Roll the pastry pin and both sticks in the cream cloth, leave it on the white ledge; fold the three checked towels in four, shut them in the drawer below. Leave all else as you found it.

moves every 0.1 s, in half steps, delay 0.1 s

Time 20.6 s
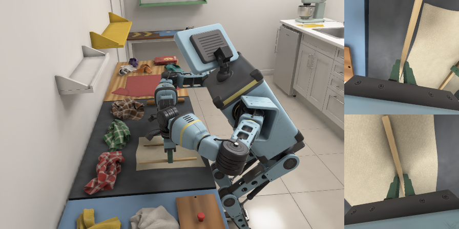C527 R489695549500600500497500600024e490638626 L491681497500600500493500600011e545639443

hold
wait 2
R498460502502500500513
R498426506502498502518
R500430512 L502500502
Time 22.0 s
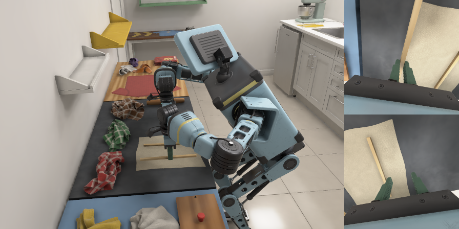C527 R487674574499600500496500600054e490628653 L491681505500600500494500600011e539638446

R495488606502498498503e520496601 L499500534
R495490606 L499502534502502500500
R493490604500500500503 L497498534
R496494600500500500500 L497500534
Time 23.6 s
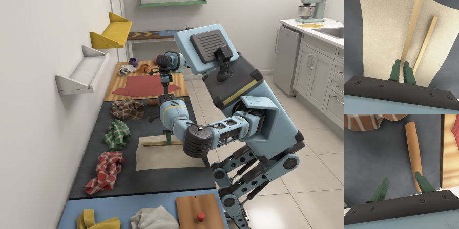C527 R484673661500600500495500600075e533639718 L489683538500600500497500600011e516635466

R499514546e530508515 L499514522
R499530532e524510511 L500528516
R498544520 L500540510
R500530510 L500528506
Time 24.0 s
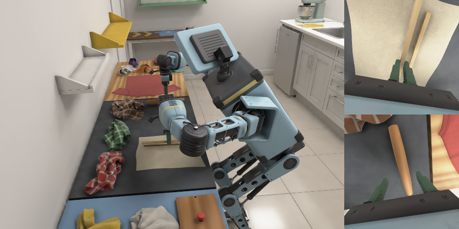C527 R483678670500600500495500600075e539641721 L489688542500600500497500600011e514638468

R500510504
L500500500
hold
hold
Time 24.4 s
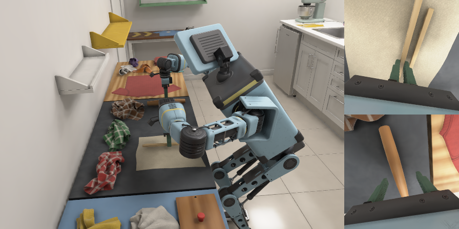C527 R483681671499600500495500600075e539642721 L489691543500600500497500600011e514639468

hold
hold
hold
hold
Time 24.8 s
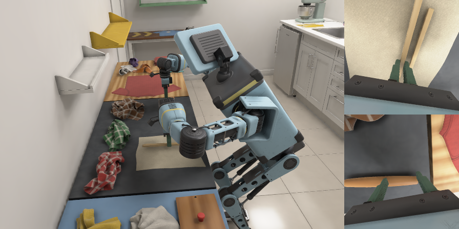C527 R483681671499600500495500600075e539642721 L489691543500600501497499600011e514639468

hold
R498506496500500500497 L500502502498500500500
R498514494 L498504504
R498520494500500498496 L498506506
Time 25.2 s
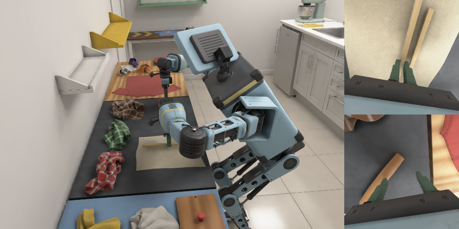C527 R483682670500600500495500600072e539642721 L489691543500600500497500600011e513639469

R496522494 L500508506
R496524496 L500508504
R498524498502498500496 L500508504
R500524498 L500510502
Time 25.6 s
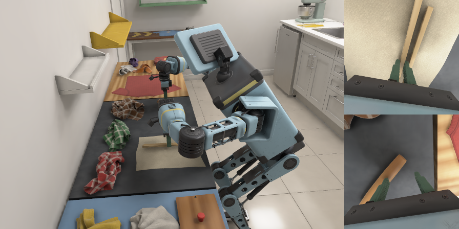C527 R482686669500600500494500600064e538643720 L489692544500600500497500600011e512640470

R502534502502500498496 L500512502
R504540502502500498500 L498510502
R504546506 L498508502
hold
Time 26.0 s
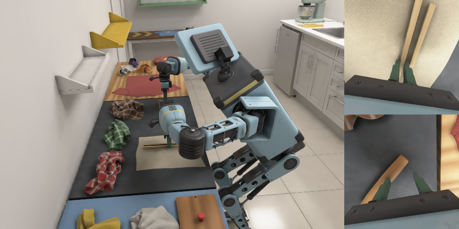C527 R482687668498600497494503600060e539644721 L489694544500600500497500600011e512641470

L496502502
hold
hold
hold
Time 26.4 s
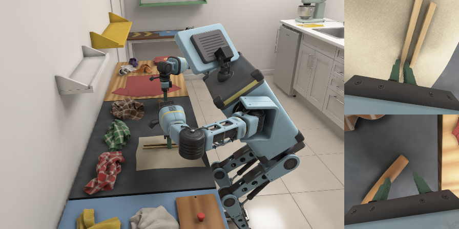C527 R482687668497600495494504600060e539644721 L489695544500600500497500600011e512641470

hold
L494502504
hold
hold
L496500502
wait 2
R504544506512500494494 L496502502500500500506
hold
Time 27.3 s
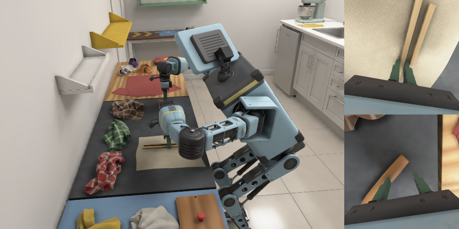C527 R482687668498600495494505600060e539644721 L489695544500600500497500600012e512641470

R504544512512500494494
hold
R504544514512502494494
hold
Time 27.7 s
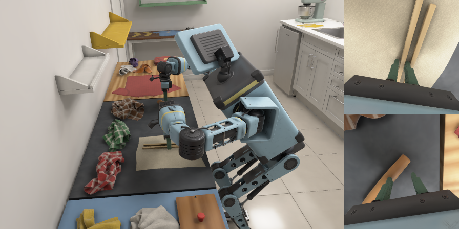C527 R482687667498600494494505600045e539644721 L489695544500600500497500600017e512641470

R502546516514500494494
hold
R502546520514502494494
hold
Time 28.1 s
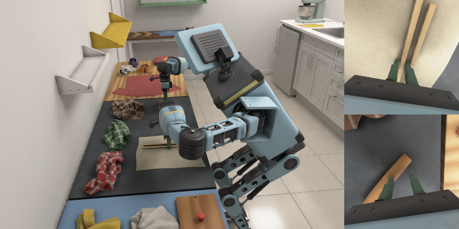C527 R482687667498600495494505600035e539644721 L489695544500600500497500600017e512641470

R504546514512502494494
hold
R502546518512502494494
hold
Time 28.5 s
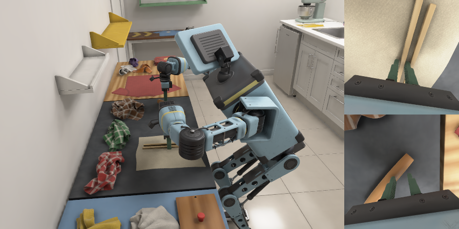C527 R482687667497600495494505600026e539644721 L489695544500600500497500600017e512641470

R502546518512502494494
hold
R502546514512500494494
hold
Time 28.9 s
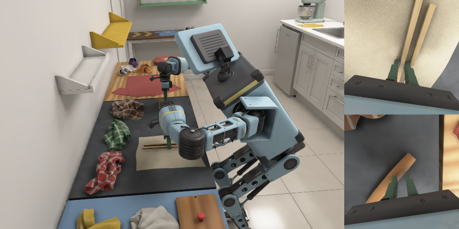C527 R482687667497600496494504600017e539644721 L489695544500600500497500600017e512641470

R502546518510502494494
hold
R502548518510502494496
hold
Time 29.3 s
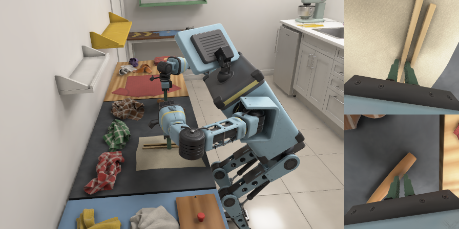C527 R482687666497600496493504600009e539644721 L489695544500600500497500600017e512641470

R500548520510502494497
hold
R496504502500500500500
hold
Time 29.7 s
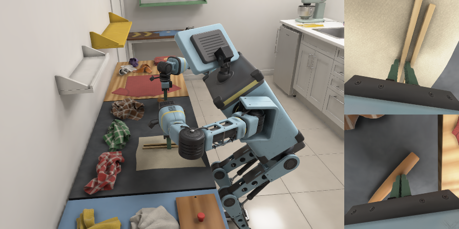C527 R482687668498600497494503600002e539644721 L489695544500600500497500600017e512642470

hold
R502504500
hold
R500502500500500498508 L500496500
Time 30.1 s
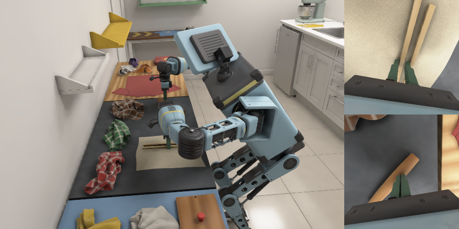C527 R482687668497600497494503600001e539644721 L488695544500600500497500600017e512641470

R502486500502502496500 L500468500
R504468498506508496508 L500442500500500500503
R502470498506516498500 L500442498
R502484498504522498509 L500456492
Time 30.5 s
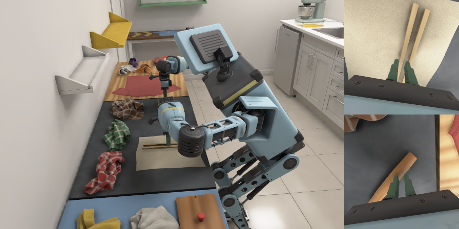C527 R482682668499600499498501600016e536642720 L488686544500600500497500600020e513637470

R504494494500528498500 L498468482500498500500
R506496488500530500509 L499476472500498500503
R510498484500530500500 L499480462500498500500
R510498482500530500509 L497480454
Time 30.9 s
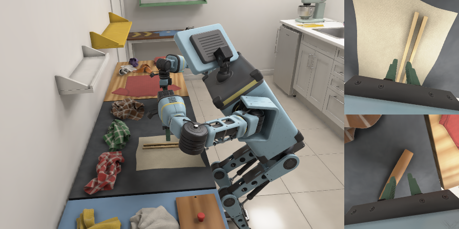C527 R483681666500600500520500598034e535642719 L488679540500600500496500600023e516635466

R512498480500532500500 L495482446500498498500e531490467
R512498480500532502509 L495484440500498498503
R512498480500530502500 L496486436500498500500
R512500480500530500508 L496488432
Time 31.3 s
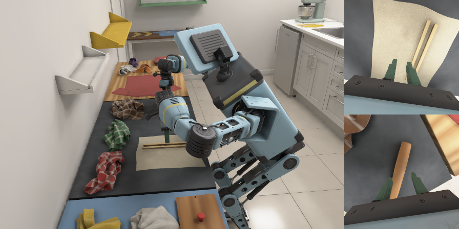C527 R486681662500600500543500590052e534642719 L487675527500600500495500600026e524634458

R512500480500530500500 L496488430498498500500
R512500482500532500509e494490498 L496488430498498500504
R512500484500532500500 L494488432500498500500e541500471
R510500488500530500500 L496488432500498500500
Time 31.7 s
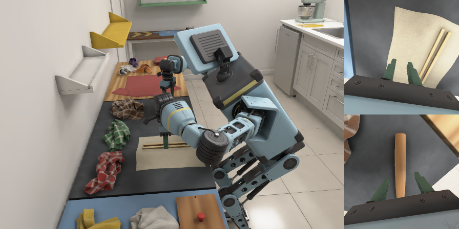C527 R489680658500600500563500578069e533640718 L486673512500600500494500600030e533635450

R506504492500522500500 L494488428
R506506494500516500503 L494488424
R506508494500512500500 L494488428
R504508496500510500500 L495492440
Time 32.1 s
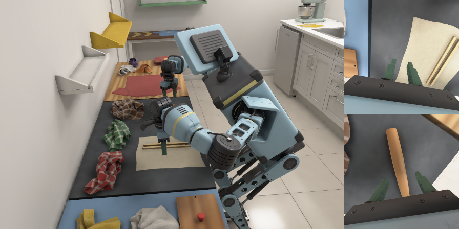C527 R490681656500600500575500566072e533641718 L484670496500600501493499600030e541636445

R502506500500506500500 L497496466
L498500490
L500500500
hold
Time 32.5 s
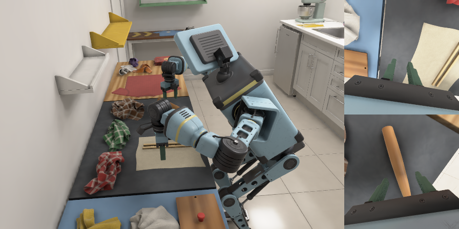C527 R491682655500600500577500563072e533641718 L484669489500600500493500600030e543637444

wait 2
L502500500
L502500498
L502500498
hold
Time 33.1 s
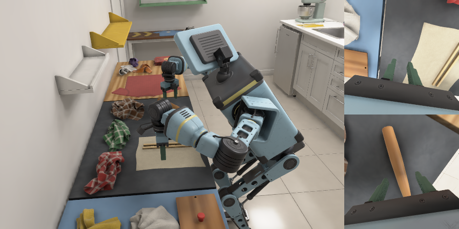C527 R491682655500600500577500564072e533641718 L484669489500600500493500600030e544637444

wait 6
R500500500500500500496
R500504498
R498508496
R498510494
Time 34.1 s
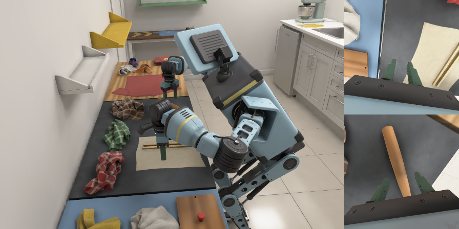C527 R491683655500600500577500564068e532641718 L484669489500600500493500600030e544637444

R500510494500500500496
R500512496
R500512498500498500500
R500510498
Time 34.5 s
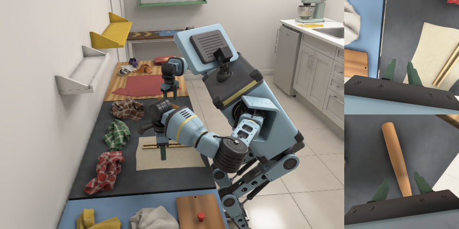C527 R491685654500600500577500564064e532642717 L484669489500600500493500600030e544637444

R500510496
R500512496500500500497
R500512498
R500512500
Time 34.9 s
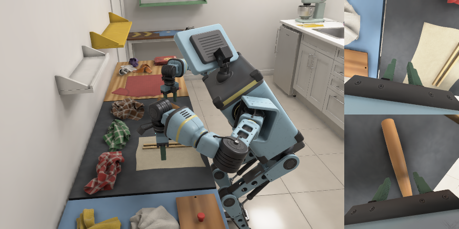C527 R491688653500600500577500564061e531643717 L484669489500600500493500600030e544637444

R500512500
R500510500
R498510502500500500497
R500512502
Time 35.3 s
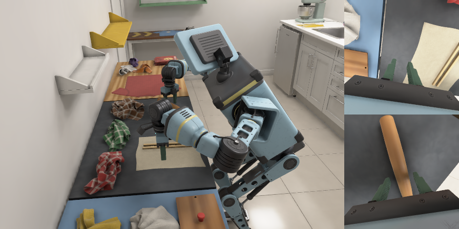C527 R491690653500600500577500564058e532643717 L484669489500600500493500600030e544637444

R500512500
R500510500
R500508500
hold
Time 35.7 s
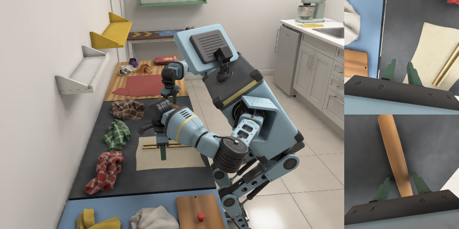C527 R491692654501600500577500564058e532644718 L484669489500600500493500600030e544637444

hold
R500500500500500502494
hold
R500500500500500500500
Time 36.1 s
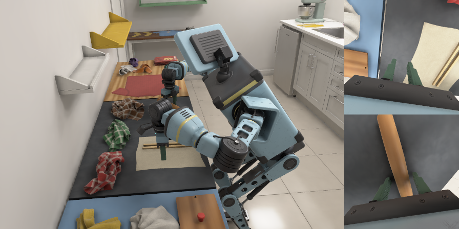C527 R491693654500600500577500564052e532644718 L484669489500600500493500600030e544637444

R500500500500500498494
hold
R500500500500500500494
hold
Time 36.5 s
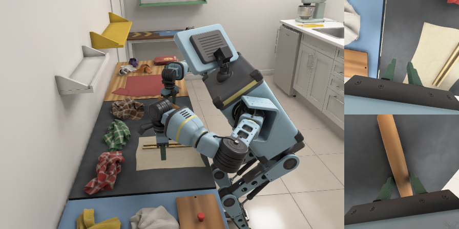C527 R491693654500600500577500564040e532644718 L484669489500600500493500600030e544637444

R500500500500500500494
hold
R500500500500500500494
hold
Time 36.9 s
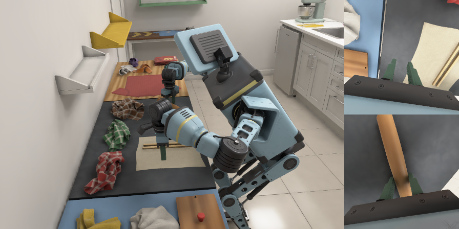C527 R491693654500600500577500564036e532644718 L484669489500600500493500600030e544637444

hold
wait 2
R498466488500492500500
R497436476500486500500
R497434468500484500500
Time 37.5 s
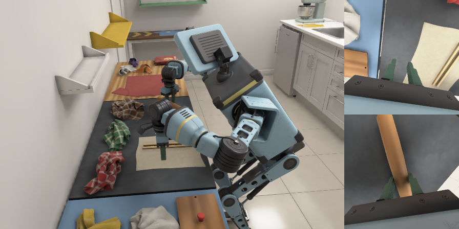C527 R490686651500600500573500568036e529642716 L484669489500600500493500600030e544637444

R499452462500484500500
R499472456500482500500
R497488450500482500500e461486471
R495494442500482500500e455484463
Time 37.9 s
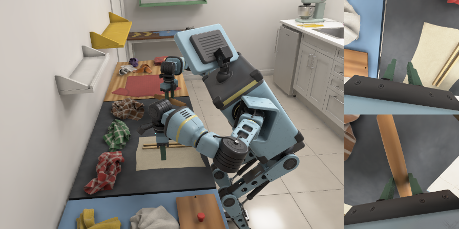C527 R490679642500600500563500578036e521639710 L484669489500600500493500600030e544636444

R498496436500482500500
R498496432500482500500
R496496428500482502500
R498496424500482502500
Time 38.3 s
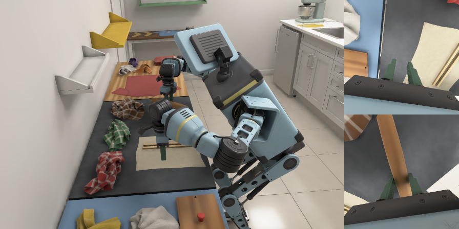C527 R489678627500600500552500586036e509637699 L484669489500600500493500600030e544636444

R498496422500482500500
R496496418498482500500e454490429
R496498416498482500500e458486425
R498498414500482500500e462486425
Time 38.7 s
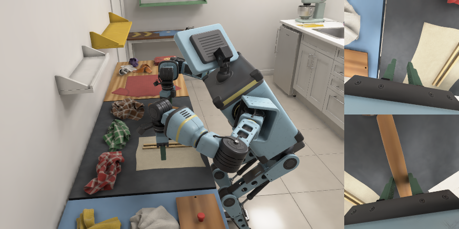C527 R488678609500600500539500592036e499634684 L484669489500600500493500600030e544636444

R498498414500480500500
R498498416500480500500
R500500416500482500500
R500498418498482502500
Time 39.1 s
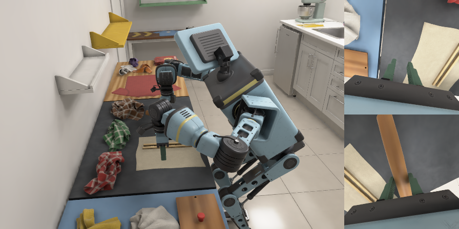C527 R488677590500600500525499597036e492633665 L484669489500600500493500600030e544636444

R500500420498482502500
R500500422500484500500
R500500422500486500500e494494424
R502500420500488500500e500488422
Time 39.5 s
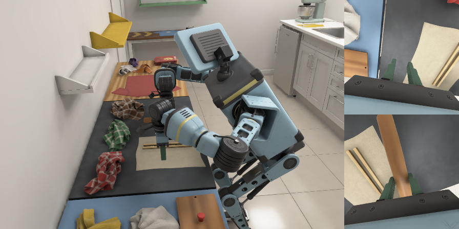C527 R488677572500600500513500599036e489633648 L484669489500600500493500600030e544636444

R502502418500490500500
R502502414498492502500
R502508416498492502500
R502508420500490500500
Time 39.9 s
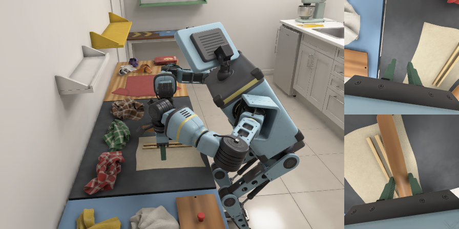C527 R488678551500600500505500600036e490632629 L484669489500600500493500600030e544635444

R502510428500490500500
R502510438498492502500
R501510452498492502500
R501508474500494500500
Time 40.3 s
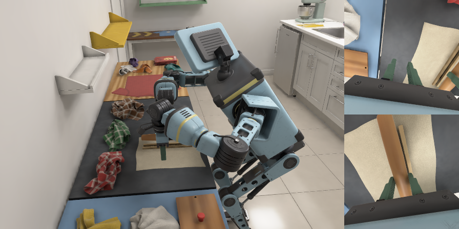C527 R488681539500600500499500600036e494634615 L484669489500600500493500600030e544635444

hold
hold
hold
hold
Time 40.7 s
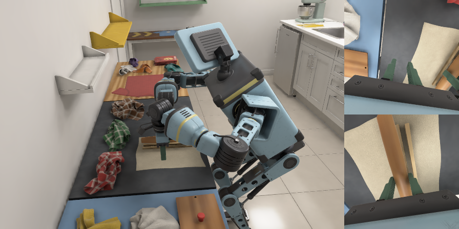C527 R488681538500600500498500600036e494634614 L484669489500600500493500600030e544635444

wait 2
R500498502 L500500504 B500501500
R500498506 L500500506 B500503500
R500498508 L500500508 B500505500
R500500510 L500500510 B500506500
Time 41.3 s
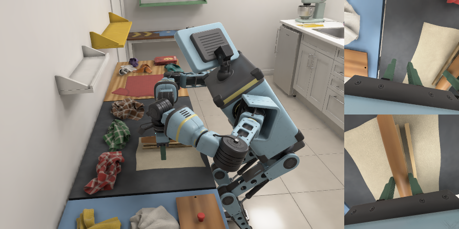C527 R488681539500600500498500600036e494634614 L484669489500600500493500600030e544635443

R500500514 L498500514 B500507500
R500500516 L498500518 B500508500
R498498518 L500500520 B500509500
R500498520 L500500520 B500510500
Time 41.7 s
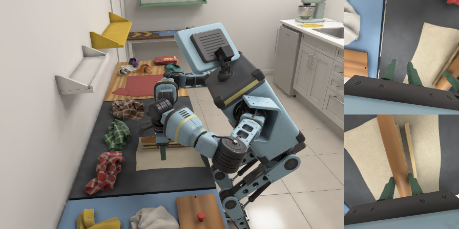C527 R488681538500600500498500600036e493635614 L484669489500600500493500600030e541635441

R499500524 L497500522 B500511500
R497500524 L497500526 B500512500
R497498526 L497500528 B500513500
R497498528 L499500526 B500514500
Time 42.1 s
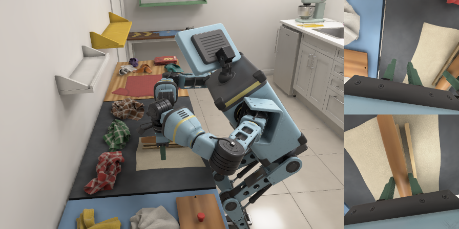C527 R488681539500600500498500600036e492635615 L484669490500600500493500600030e538634437

R497500530 L499500528 B500515500
R499500530 L497500530 B500516500
R497498530 L495500532 B500516500
R497498530 L497500532 B500516500
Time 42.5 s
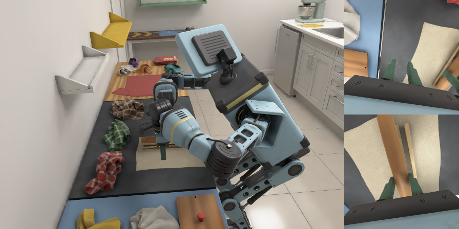C527 R489681539500600500498500600036e491636614 L484669489500600500493500600030e535634433

R497498532e495496530 L497500532e480490513 B500516500
R497498534e497492536 L497500532 B500516500
R497498534 L497500534 B500517500
R497500532 L497500532 B500517499
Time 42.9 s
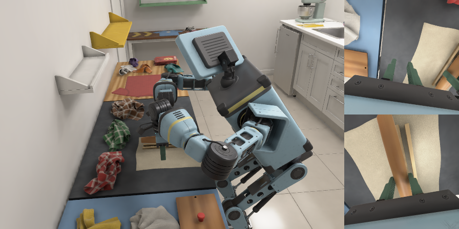C527 R488681539500600500498500600036e491635615 L484669489500600500493500600030e531632430

R497502530 L497502530 B500516499
R497498530 L497500532 B500515500
R499498530 L497498532 B500515500
R499498530 L497498528 B500514500
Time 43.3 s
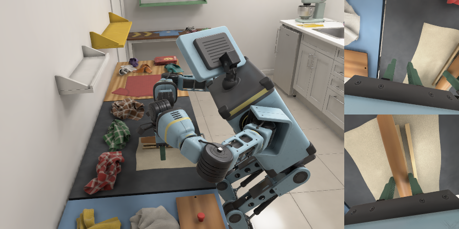C527 R488681539500600500498500600036e491636614 L484669490500600500493500600030e527631427

R497500528 L497500526 B500514500
R497500526 L499500528 B500513500
R497498524 L499500524 B500512500
R499498522 L497500522 B500511500
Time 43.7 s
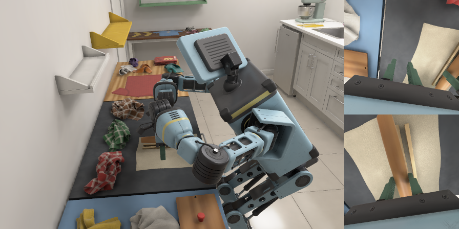C527 R488681539500600500498500600036e492636614 L484669489500600500493500600030e524631424

R500500520 L498500520 B500510500
R500500516 L500500518 B500509500
R498498514 L500500514 B500507500
R500498512 L500500512 B500506500
